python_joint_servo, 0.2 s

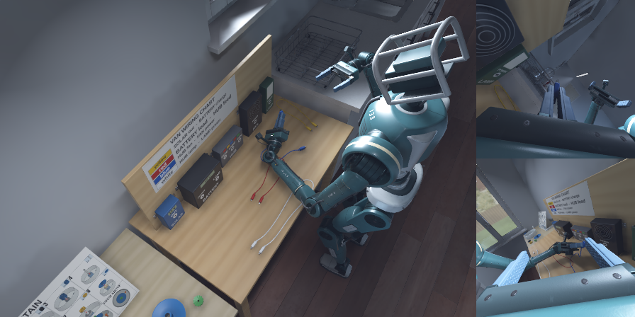R joints 9 17 15 140 -94 83 -12, 365 -128 336, 42 90 -16, 87 -44 -23, 110. L joints 17 13 -23 80 -49 54 -59, 503 7 178, 29 -90 33, -76 -1 65, 9. Torso joints 451. Base. Camera -8 919 1314, 39 -44 -81, -81 -58 -7
right.servo_j([0.153, 0.295, 0.268, 2.441, -1.637, 1.448, -0.209])
right.gripper.move(0.110)
left.servo_j([0.299, 0.224, -0.407, 1.396, -0.848, 0.940, -1.038])
left.gripper.move(0.009)
torso.move(0.451)
base.move(0.000, 0.000, 0.000)

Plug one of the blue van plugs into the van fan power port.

left.servo_j([0.253, 0.220, -0.405, 1.456, -0.845, 0.801, -0.943])
left.gripper.move(0.000)
